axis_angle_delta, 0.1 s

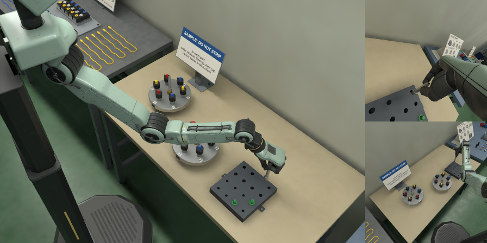R 659 -503 1041, 1 -1 -100, 75 -67 1, 0, tips 19 43 148, 22 69 149, 8 52 81, -13 49 72. Base. Camera -92 -1063 2328, 34 56 -75, 85 -52 0

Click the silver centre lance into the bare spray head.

position: -2.0 2.7 2.3; rotation: 0.44 0.61 0.66 0.7; gripper: 0.1; thumb: 0.1 1.1 -0.3; index: 0.2 -1.0 -0.4; middle: 0.0 0.0 -0.3; ring: 0.0 0.1 -0.2
base: 0.0 0.0 0.0
